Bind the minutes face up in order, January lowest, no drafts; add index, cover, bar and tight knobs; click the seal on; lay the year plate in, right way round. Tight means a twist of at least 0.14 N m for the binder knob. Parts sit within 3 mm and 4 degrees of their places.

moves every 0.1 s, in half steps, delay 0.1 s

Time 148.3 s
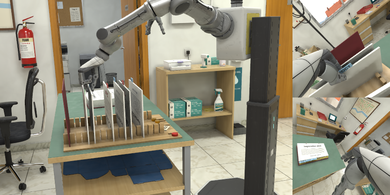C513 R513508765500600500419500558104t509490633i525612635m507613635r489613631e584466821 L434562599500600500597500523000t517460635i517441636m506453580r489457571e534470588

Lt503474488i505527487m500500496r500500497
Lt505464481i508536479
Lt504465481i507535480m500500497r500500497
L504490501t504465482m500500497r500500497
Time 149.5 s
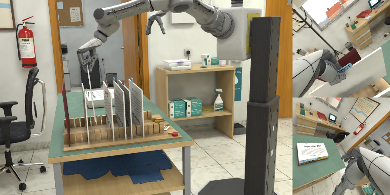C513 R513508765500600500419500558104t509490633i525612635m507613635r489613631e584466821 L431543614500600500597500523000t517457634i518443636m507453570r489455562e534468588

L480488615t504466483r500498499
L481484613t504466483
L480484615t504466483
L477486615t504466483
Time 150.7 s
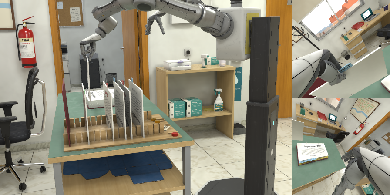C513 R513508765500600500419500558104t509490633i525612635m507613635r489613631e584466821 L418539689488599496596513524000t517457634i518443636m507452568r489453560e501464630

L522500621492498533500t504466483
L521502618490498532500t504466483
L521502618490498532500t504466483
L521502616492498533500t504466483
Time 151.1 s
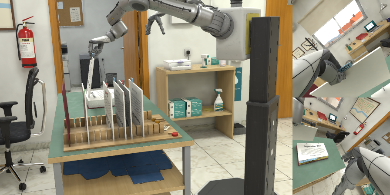C513 R513508765500600500419500558104t509490633i525612635m507613635r489613631e584466821 L420539715465593490590537523000t517457634i518443636m507452568r489453560e495463653

L520502613492498533500t504466483
L520502610490498532500t504466483
L519500600493498529500t504467483
L516502586493498524500t504467483
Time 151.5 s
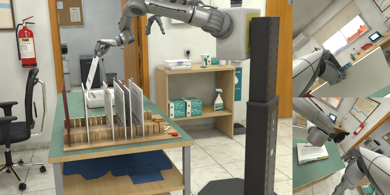C513 R513508765500600500419500558104t509490633i525612635m507613635r489613631e584466821 L422540739444581484578558522000t517457634i518443636m507452568r489453560e494468681

L514510565494498523500t504467483i507536479
L511518544495500521500t504467483
L508522524496500517500t504467483
L506520509498500511500t504467483
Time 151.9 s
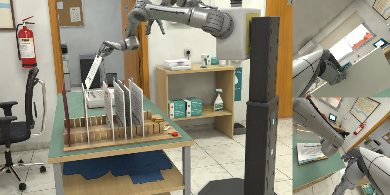C513 R513508765500600500419500558104t509490633i525612635m507613635r489613631e583466821 L424542754432571480568571520000t517457634i518443636m507452568r489453560e497476699

L504514501498500506500t504467483
L506508499t504467483
L506506499t504467483
L503502499t504467483
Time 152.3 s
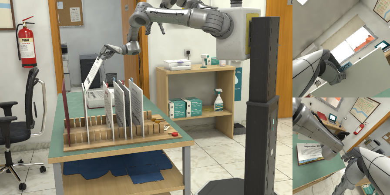C513 R513508765500600500419500558104t509490633i525612635m507613635r489613631e583466821 L424546755429567479564574519000t517457634i518443636m507452568r489453560e498480703

L503500499t504467483
Lt504467483
Lt504467483
Lt504467483
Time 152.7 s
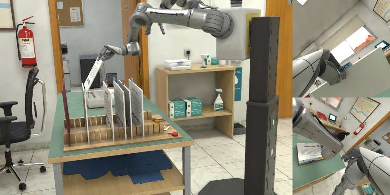C513 R513508765500600500419500558104t509490633i525612635m507613635r489613631e583466821 L424547755429567479564574519000t517457634i518443636m507452568r489453560e498481703

Lt504467483
Lt504467483
Lt504467483
Lt504467483
Lt504467483
L504496498t504467483
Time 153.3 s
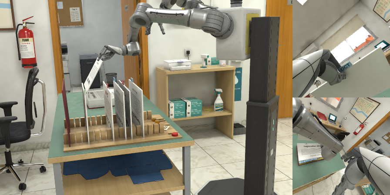C513 R513508765500600500419500558104t509490633i525612635m507613635r489613631e583466821 L424547755429567479564574519000t517457634i518443636m507452568r489453560e498481703

Lt504467483
Lt504467483
L503496499t504467483
Lt504467483
L504508498499500504500t504467483e506512516
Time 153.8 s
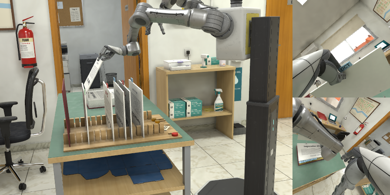C513 R513508765500600500419500558104t509490633i525612635m507613635r489613631e583466821 L424547755429567479564574519000t517457634i518443636m507452568r489453560e498480703

L501528496497500508500t504467483e510526531
L510540500496498509500t504467483e514538536
L530540506498500511500t504467483e514538536
L547536513498500511500t504467483e520534545
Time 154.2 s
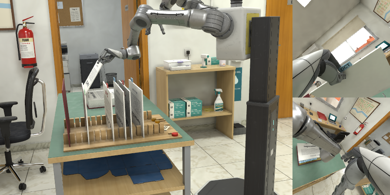C513 R513508765500600500419500558104t509490633i525612635m507613635r489613631e583466821 L424553754427564477561577518000t517457634i518443636m507452568r489453560e499484707

L556536514497500512500t504467483e526536554
L559540516495500514500t504467483e529546556
L556542517495498514500t504467483
L551548518495498514500t505467483
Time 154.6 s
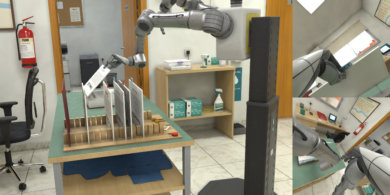C513 R513508765500600500419500558104t509490633i525612635m507613635r489613631e583466821 L434561757421557477554582516000t517457634i518443636m507452568r489453560e504490716

L545550516495500514500t505467483e536568546
L541554514495500514500t505467483e545566548
L537558513497500512500t505466483
L529558510497500512500t505466483
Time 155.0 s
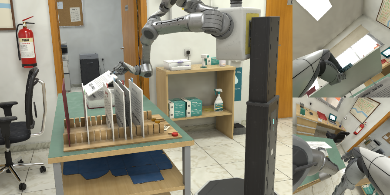C513 R513508765500600500419500558104t509490633i525612635m507613635r489613631e583466821 L443573761416547474545588514000t517457634i518443636m507452568r489453560e511503726

L520558506498500511500t505466483
L513544502498500506500t505465482i507535480
L508520498t505464481
Lt505464482
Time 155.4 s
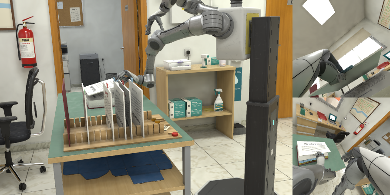C513 R513508765500600500419500558104t509490633i525612635m507613635r489613631e583466821 L446585762412540473538592512000t517459634i518444635m507452568r489453560e518519730

Lt505464482i507534481
Lt505464482
L504500498t502481493i503518492
L507506497t500499500i501500500
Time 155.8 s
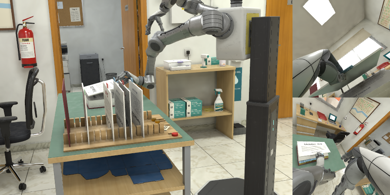C513 R513508765500600500419500558104t509490633i525612635m507613635r489613631e583466821 L447586762412540473538592512000t517459634i518444635m507452568r489453560e519520730

L505518496501500496500t500501500i499499500
L498530496502500489500i498499500
L498530496503500485500t500499499
L505518496504502483500t500499499i499499499
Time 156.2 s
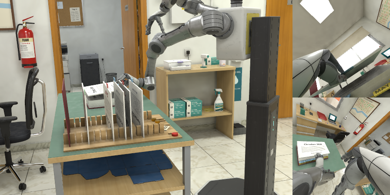C513 R513508765500600500419500558104t509490633i525612635m507613635r489613631e584466821 L447591762414545474543590513000t516463635i518442636m507452568r489453560e519523729

L504508498506502485500t500502499i499496499m500500501
L498508496507500483500t500502499i499493498m500500502r500502505
L495508497505500482500i499493499m500501508
L497508498504500483500m500501505r500501506
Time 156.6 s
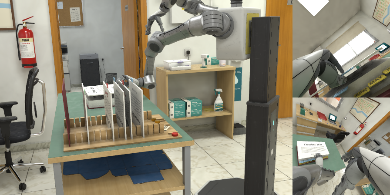C513 R513508765500600500419500558104t509490633i525612635m507613635r489613631e583466821 L447595762420555476553583516006t516466634i517437635m507452569r489454563e517520728

L513506502505500486500i499499501m500503505r500501506
L538504509505500486500m500501504r500501505
L557492509505500486500i500501501m500499506r500501504
L564478502505498486500i500504500r500501502
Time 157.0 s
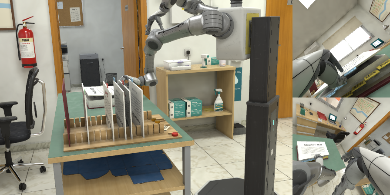C513 R513508765500600500419500558104t509490633i525612635m507613635r489613631e583466821 L452597763427564478562577519007t516467634i517433636m507455577r489456570e515517727

L556462478507496483500t501495499i501505499m500499502
L537452438507494478500t501485496i502514495m500500498r500500498
L519444411509492477500t500500501i500501500m500500501r499500500e435412422
L511442401510492475500t500501501m500500501r500500501
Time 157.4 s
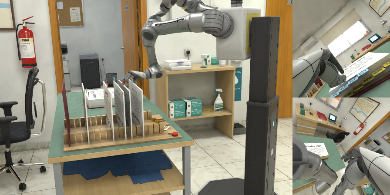C513 R513508765500600500419500558104t509490633i525612635m507613635r489613631e583466821 L462589755436575480571567524000t517458632i518443633m507453579r489456570e508503722

L510442400509492477500t499500500i500500501m500500501r500500501
L510442403507492476500t501486495i502514495m500500497r500500497
L512444404507492476500t500499500i500501500m499500500r500500499
L510442403509492477500t499504502i499494502m500500501r500500501
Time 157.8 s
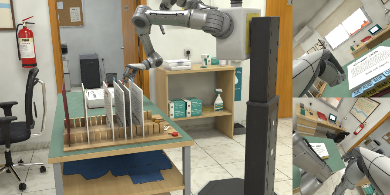C513 R513508765500600500419500558104t509490633i525612635m507613635r489613631e583466821 L465577735451586484580551531000t518457632i518445633m507453578r489457570e497484701

L510442403509492477500i499493502
L511444401507492476500
L511444401507492476500
L511444401509492477500
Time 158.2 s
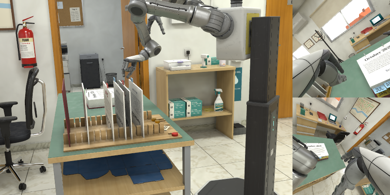C513 R513508765500600500419500558104t509490633i525612635m507613635r489613631e584466821 L468566714468594488586534538000t517462634i517438636m507453580r489457571e493468675

L511446401509492477500
L512448400509494477500
L514454398506496480500
L515458399505498482500
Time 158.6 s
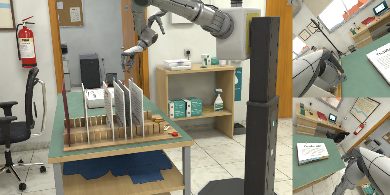C513 R513508765500600500419500558104t509490633i525612635m507613635r489613631e584466821 L470555693484599494588517544000t516462634i517437636m507453580r489457572e499458643

L515464399504500483500
L516470398505502486500
L518476396503504488500
L519480394502504489500
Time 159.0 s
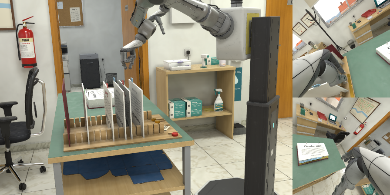C513 R513508765500600500419500558104t509490633i525612635m507613635r489613631e584466821 L474548671496600498590505543000t517462634i517437636m507453580r489457572e514459611

L519484394503506492500
L520488393503508492500
L520490393502508494500e617574413
L519490394501508496500e615572431
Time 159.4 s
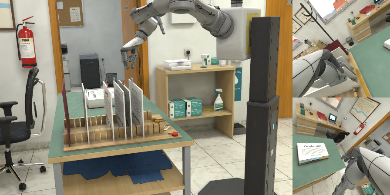C513 R513508765500600500419500558104t509490633i525612635m507613635r489613631e584466821 L478545647502600501592498539000t517462634i517437636m507453580r489457572e538471585

L520492395501510496500e612562448
L521494394501510496500e611538462
L521506401501510498500e598498477
L519520411499512504500e586466488
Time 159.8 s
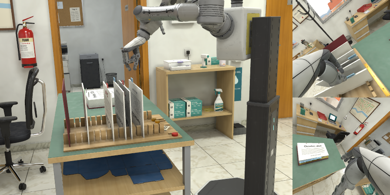C513 R513508765500600500419500558104t509490633i525612635m507613635r489613631e584467821 L482544625505600502595494532000t517462634i517437636m507453580r489457572e564485572

L517528432497512508500e563458497
L516528455497510508500e538466501
L510518475498506506500e518476502
L506508492e507488500
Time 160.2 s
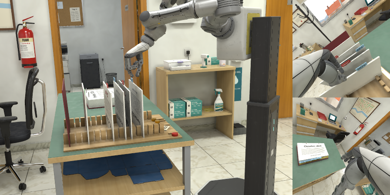C513 R513508765500600500419500558104t509490633i525612635m507613635r489613631e584466821 L485551611501600500597499524000t516462634i517437636m507453580r489457572e579478571

Le497496501
hold
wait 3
L502498501
hold
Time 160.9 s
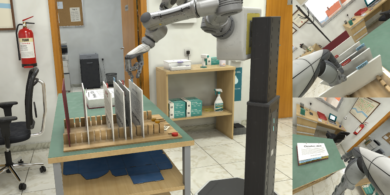C513 R513508765500600500419500558104t509490633i525612635m507613635r489613631e584466821 L485551611500600500597500524000t516462634i517437636m507453580r489457572e580476571

hold
hold
L503520499e483488503
L503542499e471476507
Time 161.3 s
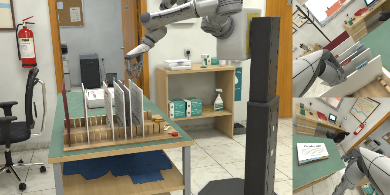C513 R513508765500600500419500558104t509490633i525612635m507613635r489613631e584466821 L484551611500600500597500524000t516462634i517437636m507453580r489457572e580476571

L503548499e464472510
L502538501e464476510
L502524501e474484506
L504512501t500497500i500502500
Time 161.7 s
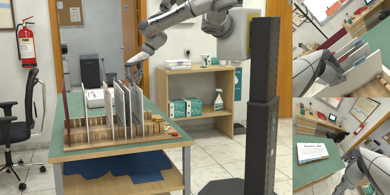C513 R513508765500600500419500558104t509490633i525612635m507613635r489613631e584467821 L484561611500600500597500523000t517462634i517437636m507453580r489457572e574471573

L504504501t501494500i501505500
L504500501
Lt501495500i501506500
Lt501488495i502513495m500500499r500500499
